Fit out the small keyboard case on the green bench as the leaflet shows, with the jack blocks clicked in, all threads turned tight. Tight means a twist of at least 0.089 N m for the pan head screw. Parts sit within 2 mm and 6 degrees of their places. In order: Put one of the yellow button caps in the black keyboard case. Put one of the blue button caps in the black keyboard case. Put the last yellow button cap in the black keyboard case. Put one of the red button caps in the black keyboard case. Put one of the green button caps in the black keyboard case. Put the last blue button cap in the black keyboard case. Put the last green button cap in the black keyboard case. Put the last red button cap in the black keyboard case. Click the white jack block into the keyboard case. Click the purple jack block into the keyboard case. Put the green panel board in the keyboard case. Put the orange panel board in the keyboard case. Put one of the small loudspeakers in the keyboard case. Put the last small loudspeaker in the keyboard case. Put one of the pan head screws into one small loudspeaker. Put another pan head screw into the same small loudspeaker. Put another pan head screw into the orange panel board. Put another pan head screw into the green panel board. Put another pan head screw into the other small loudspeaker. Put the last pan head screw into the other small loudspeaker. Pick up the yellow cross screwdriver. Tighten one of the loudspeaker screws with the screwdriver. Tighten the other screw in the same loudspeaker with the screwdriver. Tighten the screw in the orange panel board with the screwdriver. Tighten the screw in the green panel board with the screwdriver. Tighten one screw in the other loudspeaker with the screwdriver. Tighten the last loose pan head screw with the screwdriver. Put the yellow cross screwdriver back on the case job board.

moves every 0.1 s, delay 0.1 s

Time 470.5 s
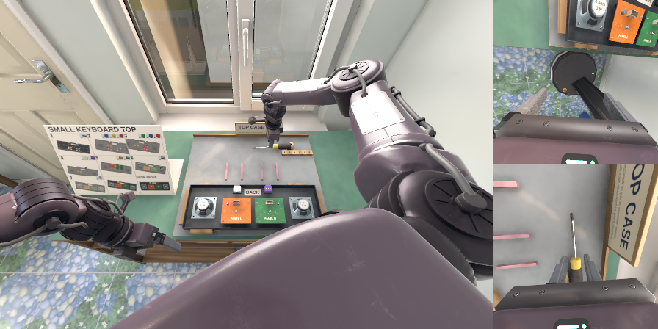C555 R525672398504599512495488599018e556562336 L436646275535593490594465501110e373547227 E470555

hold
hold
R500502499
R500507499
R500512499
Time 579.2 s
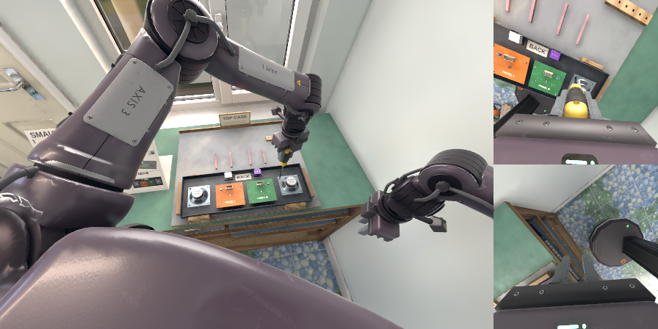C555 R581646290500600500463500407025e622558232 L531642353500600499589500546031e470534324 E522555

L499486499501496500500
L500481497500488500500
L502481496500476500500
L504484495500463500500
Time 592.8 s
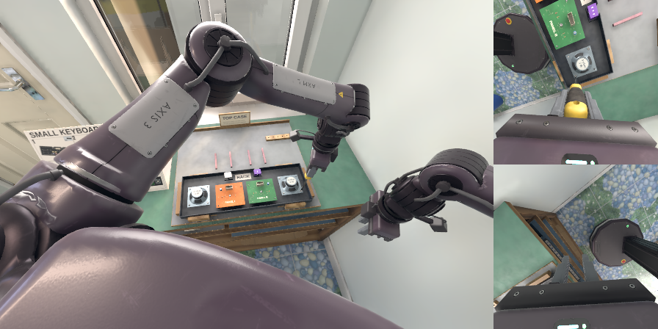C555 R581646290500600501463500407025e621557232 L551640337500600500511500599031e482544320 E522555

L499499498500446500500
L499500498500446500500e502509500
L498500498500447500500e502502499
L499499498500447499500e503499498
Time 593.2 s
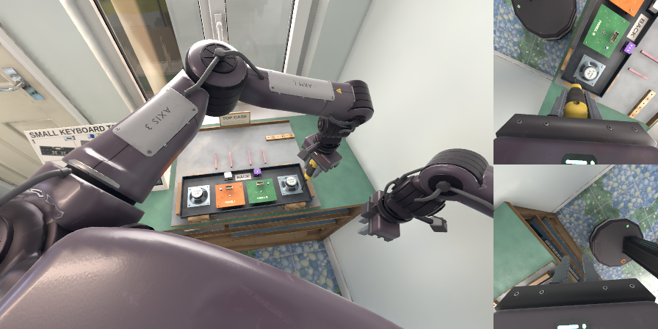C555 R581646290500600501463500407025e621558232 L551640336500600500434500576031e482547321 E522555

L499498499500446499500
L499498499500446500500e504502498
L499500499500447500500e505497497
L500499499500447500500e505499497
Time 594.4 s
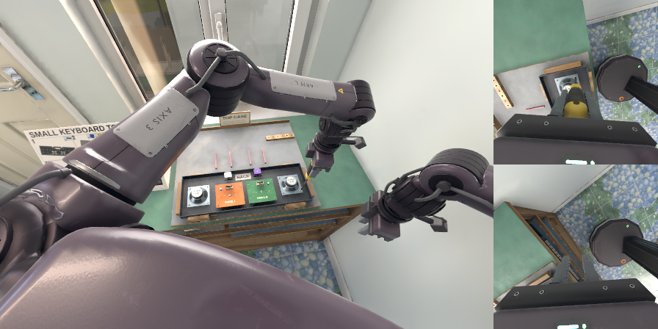C555 R581646290500600501463500407025e621557232 L552640336500600500502500400031e482547320 E522555

L499503499500469500500
L498506500500493500500
L498504499500521500500
L498502499500543499500
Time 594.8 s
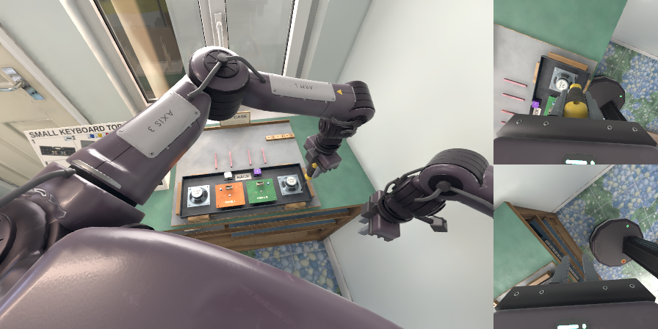C555 R581646290500600501463500407025e621557232 L552641337500600500533500406031e483549320 E522555

L498501498500553500500
L499501498501554500500
L498501498501554500500
L498501499500555500500e506486494
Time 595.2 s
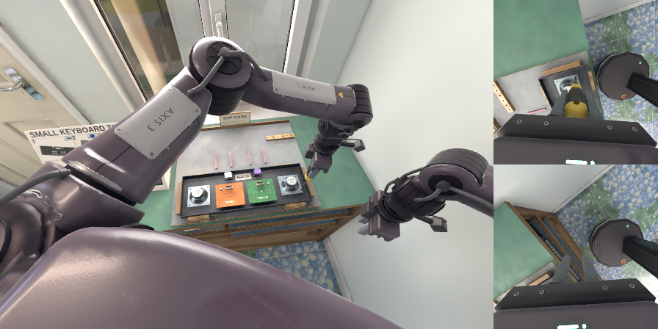C555 R581646291500600501463500407025e622557232 L552641336500600500457500409031e484544319 E522555

L498501499500555500500
L498501499501554500500
L497501499501554499500e503495497
L497501500500554499500e499502501
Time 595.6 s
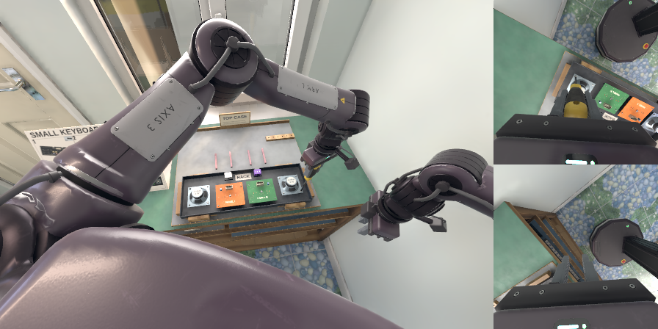C555 R581646291500600501463500407025e621558233 L551642336500600500405500470031e485539317 E522555

L497501500500554500500e500505501
L498501500500554500500e501503500
L498501500501554499500e501502500
L498501500501554499500e501503500
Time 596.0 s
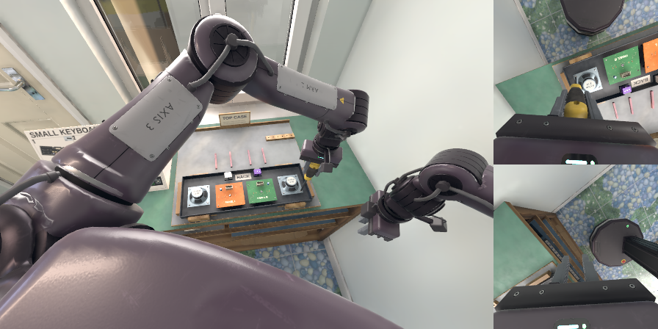C555 R581646291500600501463500407025e621558232 L551642336500600499413500549031e485539318 E522555

L498501501500554499500e502501499
L498501501500554499500e502500499
L499501501500554499500e502504500
L499501500501554500500e502505500
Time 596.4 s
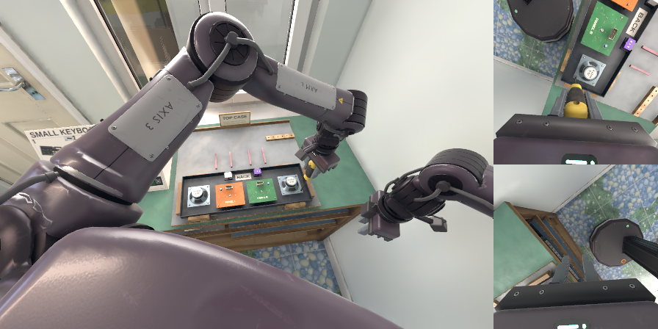C555 R581646291500600501463500407025e622558232 L551642337500600500476500597031e485538318 E522555

L499501500501554499500e502504500
L499501500500554499500e501503500
L499501501500554499500e502505500
L500501500500554500500e503505499
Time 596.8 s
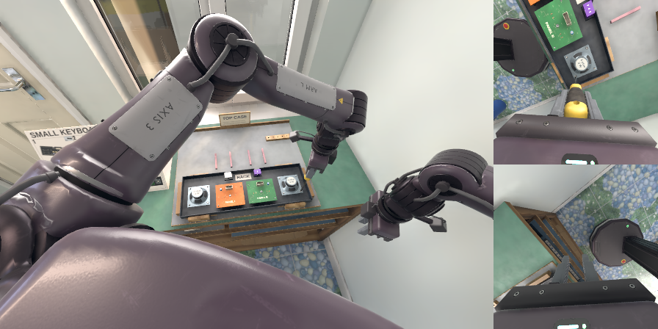C555 R581646291500600501463500407025e622558233 L551642337500600500555500584031e485539318 E522555

L500501500500554500500
L500501500500550499500
L499501499500532499500
hold
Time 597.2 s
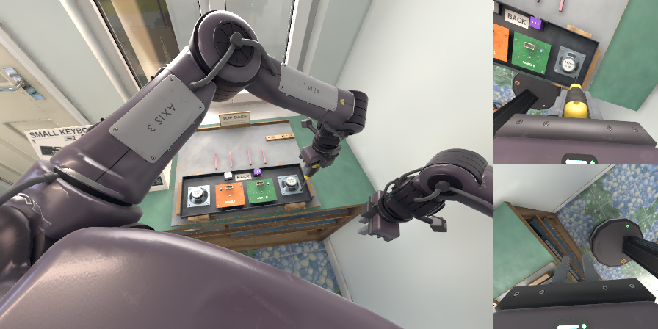C555 R581646291500600501463500407025e621558233 L551642337500600499597500525031e486536316 E522555

hold
hold
L499501499500498499500
L499499499500495499500
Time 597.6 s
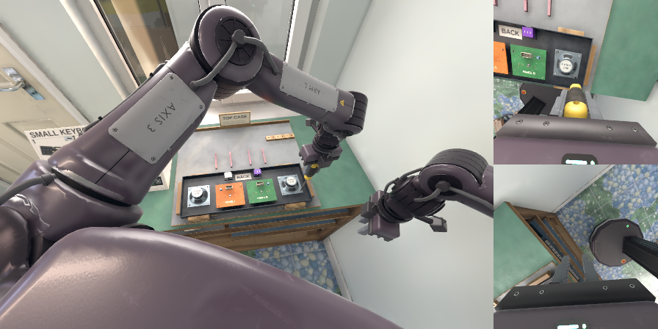C555 R581646291500600501463500407025e621558232 L551642337500600500598500522031e486536316 E522555

L499493499
L499484499
L498473499500501500500
L498466499501503500500
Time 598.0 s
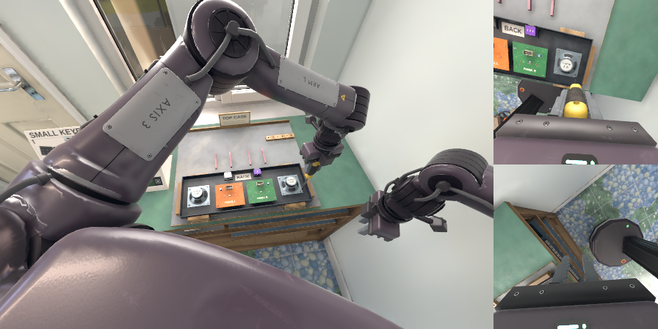C555 R581646290499600500463500407025e621557232 L551636337500600500597500524031e484532315 E522555

L498466499501503500500
L498472499500503500500
L498481500
L498488500
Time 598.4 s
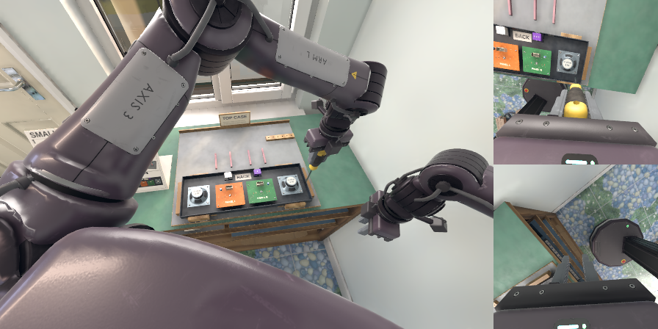C555 R581646291500600501463500407025e621558232 L551624337501600500598499520031e482525314 E522555

L499494499
hold
hold
hold
B500500502
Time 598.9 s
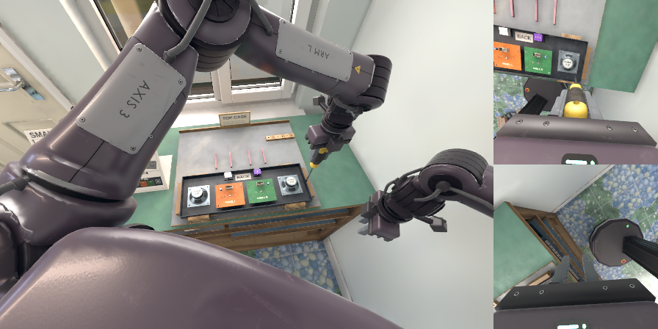C555 R581646290500600501463500407025e621558232 L551622337500600500598500520031e482524313 E522555

B501500508
B502500518
B504500528
B505501537
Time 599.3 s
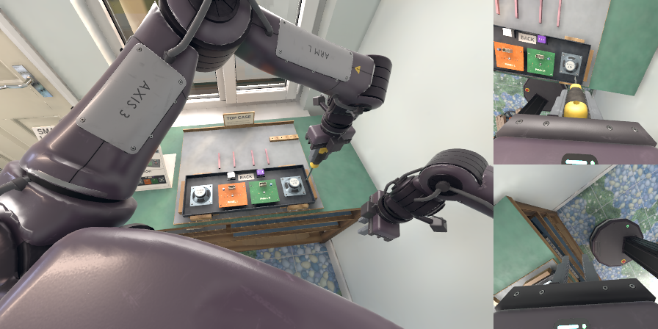C555 R581646291499600501463500407025e621558233 L551622337500600500598500520031e482524314 E522555

B506501544
B507501552
B508501559
B508501565
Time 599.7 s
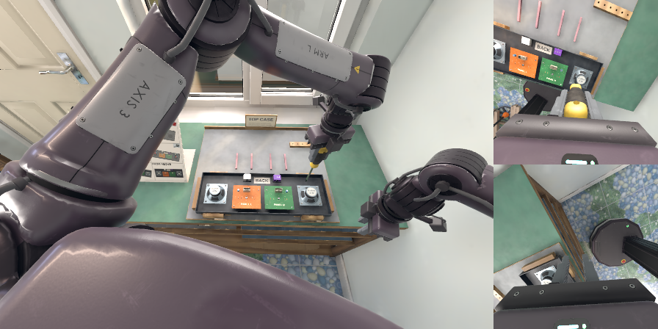C555 R581646291499600501463500407025e621558233 L551623337500600500598500520031e482524314 E522555

B508501570
B509502574
B510502577
B510502579
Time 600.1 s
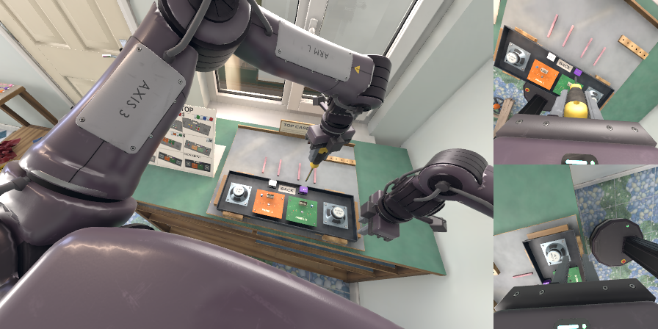C555 R581646291499600501463500407025e621558233 L551622337500600500598500520031e482524314 E522555

B510501580
B510501579
B510501578
B510502575
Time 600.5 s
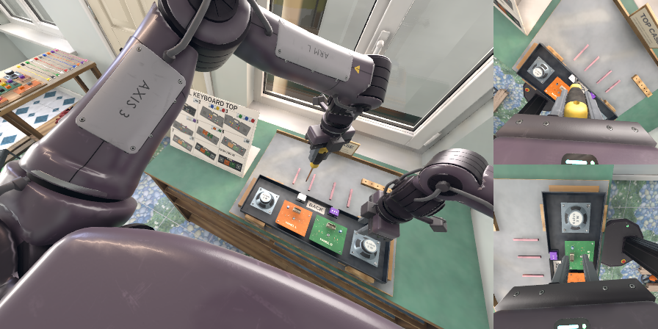C555 R581646290499600500463500407025e621557232 L551623337500600500598500520031e482524313 E522555

B509502572
B509501567
B508501561
B507501554
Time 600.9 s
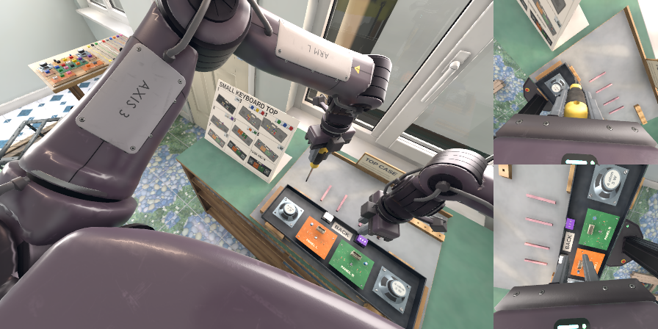C555 R581646290500600500463500407025e622557232 L551623337501600500598499520031e482524313 E522555

B506501547
B505500539
B504500531
B502501521
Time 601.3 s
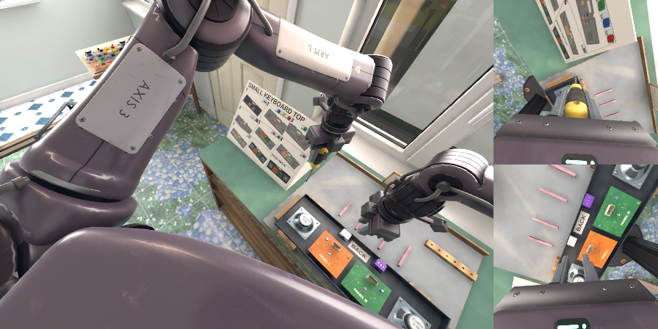C555 R581646290500600500463500407025e622557232 L551622337501600500598499520031e482524313 E522555

B501501512
hold
hold
hold
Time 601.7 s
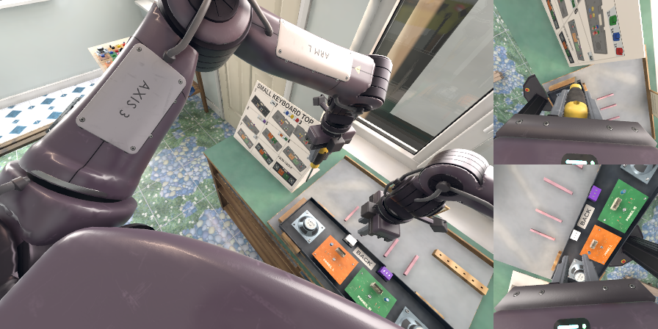C555 R581646290500600501463500407025e622557232 L551622337501600500598499520031e483524313 E522555

L498499500
hold
hold
hold
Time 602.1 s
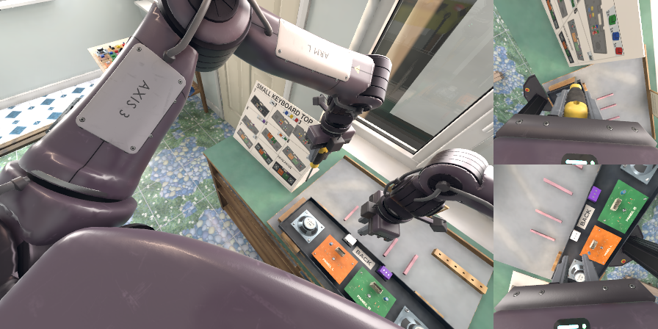C555 R581646290500600500463500407025e621557232 L551622337500600500598500520031e482524313 E522555

hold
hold
E488500
E463500
E429500
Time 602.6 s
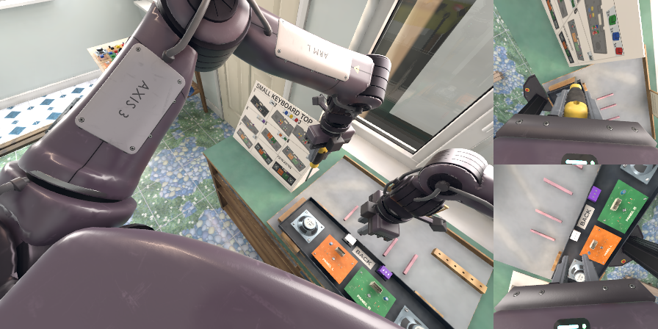C555 R580646293499600501465500406025e621558236 L548622338500600500597500523031e480524313 E520555

E397500
E373500
E361500
E361500
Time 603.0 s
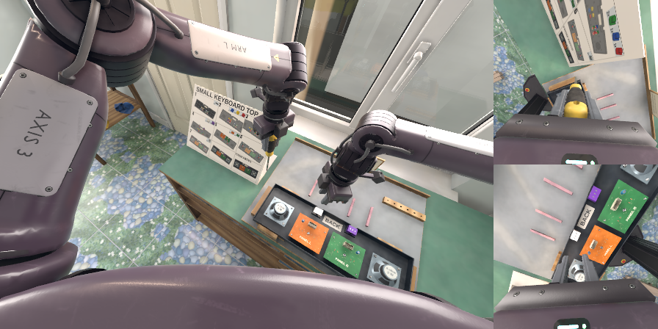C555 R552646319499600500501500400025e612557280 L506622350500600500583500556031e452524302 E499555

E375500
E401500
E436500
hold
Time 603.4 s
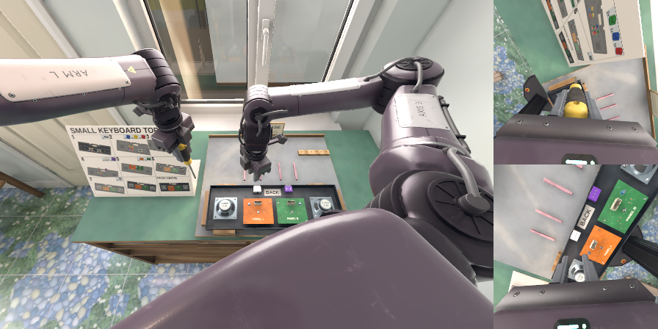C555 R493646335499600500557500418025e564557337 L437622335500600500536500593031e420524265 E465555

hold
hold
hold
hold
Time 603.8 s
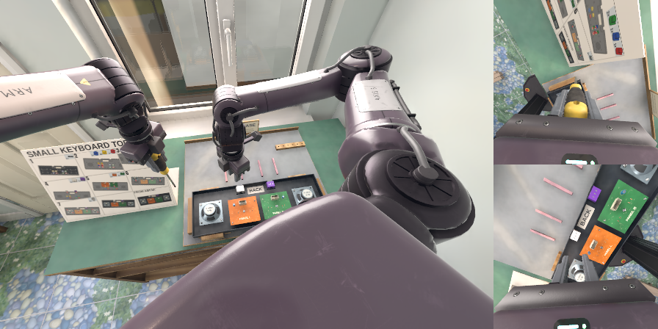C555 R485646335499600500563500423025e556558342 L430622331500600500529500596031e417524259 E461555

hold
L500492498
L500485498500499500500
L500485497501495499500
L501489495502488498500
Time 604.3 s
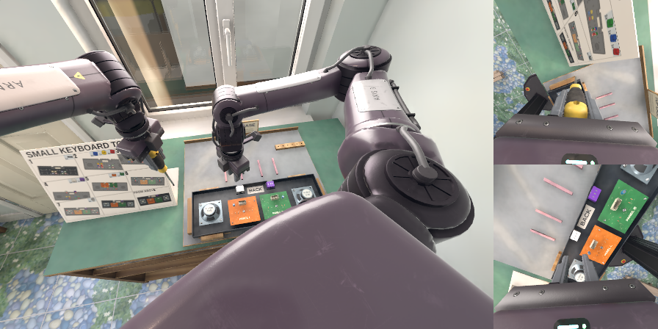C555 R485646335499600500563500423025e555558342 L430618330501600501526499596031e417522258 E461555

L502494493502474496500
L504498491502462493500
L504501489502455490500
L504502488502451489500
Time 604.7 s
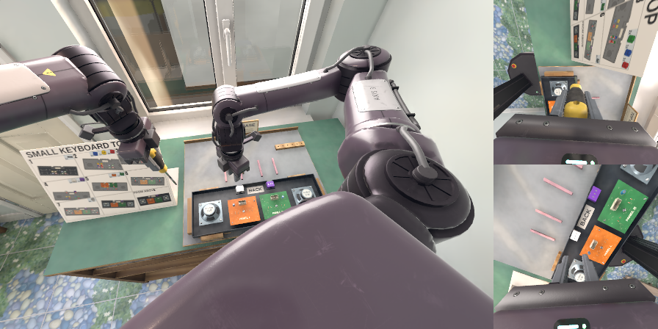C555 R485646335499600500563500423025e555557342 L431617327509599506474496597031e406525252 E461555

L505501488500450488500
L506500488499449487500
L505501488497450485500
L505501488496451484500
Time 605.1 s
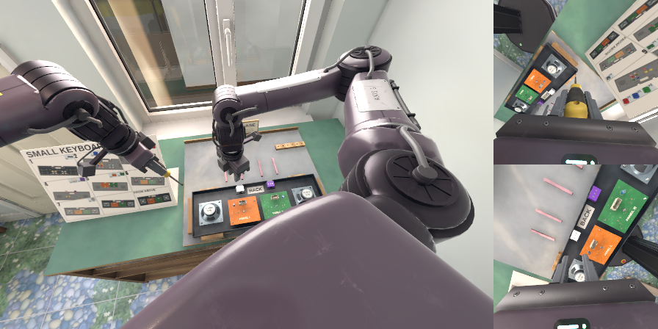C555 R485646335499600500563500423025e556558342 L434618323520597516415509552031e393535243 E461555

L505501489494451483500
L505500489493451482500
L505500488491452481500
L505501488490453480500e485522478
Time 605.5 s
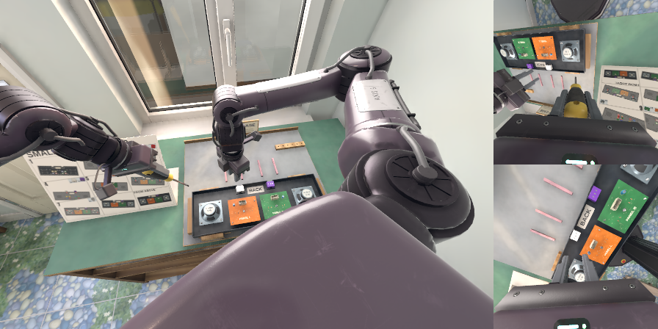C555 R485646335499600500563500423025e556558342 L436618319530592524409536480031e384547234 E461555

L505501488489454479500
R499498498 L505500488488455478500
R497493497499500502500e498494501 L505500488486456476500
R492488495496500504500e502488500 L505500489485457475500
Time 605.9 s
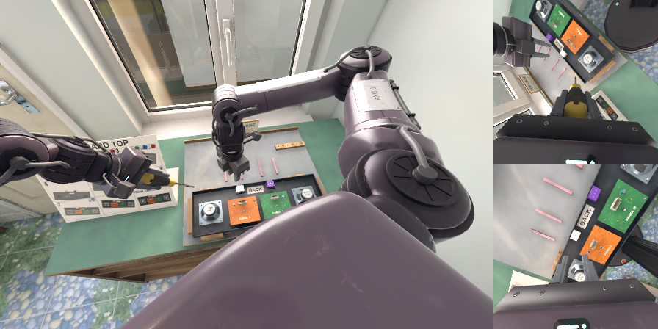C555 R485644334498600499563500423025e556556342 L438618314541585533459549423031e379557223 E461555

R483481490492500510500 L505500488483458475500
R473475483488500515500 L505499489483459475500
R466472479484500519500 L505500489483463476500
R461471478482500522500 L504500490484468477500e499515481
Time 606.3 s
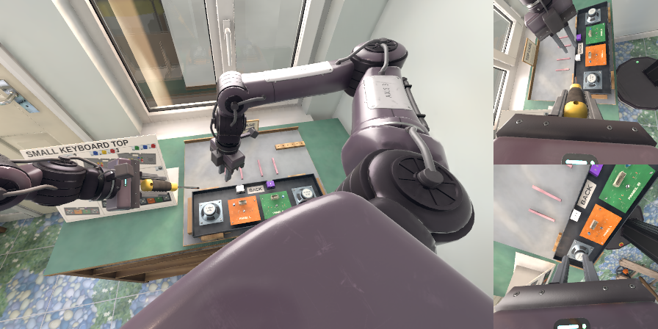C555 R474635328478596482563500423025e562554341 L440619310549578540529529409031e377566213 E461555

R462474479482500522500 L503500492487474481500e499509483
R467476481484500519500 L502500494489480485500
R474481485487500516500 L502500495492487489500
R479485488489500513500 L502499497495492493500
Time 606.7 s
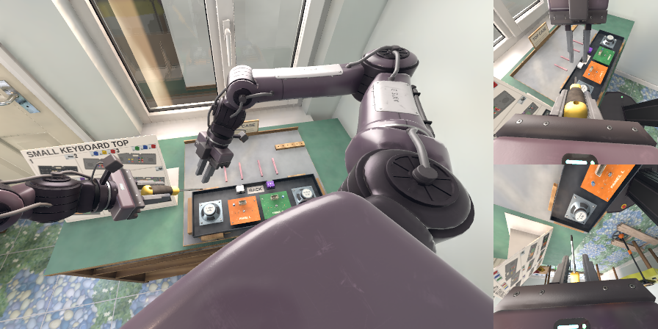C555 R459625321453579461563500423025e566557339 L441620307554572543560503420031e377570207 E461555

R486489491492500509500 L501499498498496497500
R491493494496500505500
R493500494498500503500
R492507492
